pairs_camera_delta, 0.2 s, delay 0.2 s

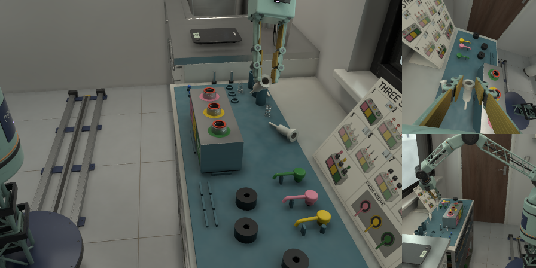R 194 -177 1071, -6 100 4, -97 -5 -22, 39. Base. Camera 716, 0 -81 -58

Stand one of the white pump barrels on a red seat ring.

position x=-75 y=-1 z=-73 rotation rx=-28.1 ry=+14.3 rz=+8.4 grip=-38 | base forward=+0 left=+0 turn_left=+0.0
